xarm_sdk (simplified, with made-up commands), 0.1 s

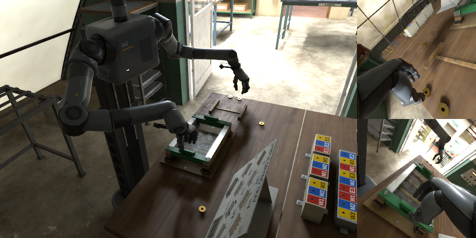R 413 -56 136, 0 0 -100, -23 97 0, 40, tips 17 18 124, 26 75 124, 6 75 124, -15 75 121. L 337 612 79, 0 0 -100, -97 22 0, 41, tips 16 -18 124, 26 -75 125, 6 -76 125, -13 -40 67. Base. Camera 991 -745 893, -54 62 -57, 78 63 -6
right.set_servo_cartesian([413.1, -55.8, 135.8, -179.9, -0.2, -166.7])
right.set_gripper_position(357)
right.move_thumb(17.1, 18.3, 123.6)
right.move_index(26.1, 75.2, 124.3)
right.move_middle(5.6, 75.0, 124.5)
right.move_ring(-15.1, 74.9, 121.1)
left.set_servo_cartesian([337.1, 611.8, 79.2, 180.0, -0.1, -103.0])
left.set_gripper_position(361)
left.move_thumb(16.4, -18.3, 123.7)
left.move_index(26.1, -75.5, 124.7)
left.move_middle(5.6, -75.8, 125.0)
left.move_ring(-13.1, -40.2, 66.6)
base.move(0.0, 0.0, 0.0)

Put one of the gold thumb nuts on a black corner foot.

right.set_servo_cartesian([413.1, -56.4, 135.7, -179.9, -0.2, -166.7])
right.set_gripper_position(358)
right.move_thumb(17.1, 18.4, 123.6)
right.move_index(25.9, 75.3, 124.2)
right.move_middle(5.6, 74.2, 124.4)
right.move_ring(-15.4, 74.9, 121.0)
left.set_servo_cartesian([336.8, 613.6, 70.6, 179.8, 0.3, -101.8])
left.set_gripper_position(364)
left.move_thumb(16.5, -18.1, 123.7)
left.move_index(26.2, -75.6, 124.7)
left.move_ring(-13.1, -40.2, 67.1)
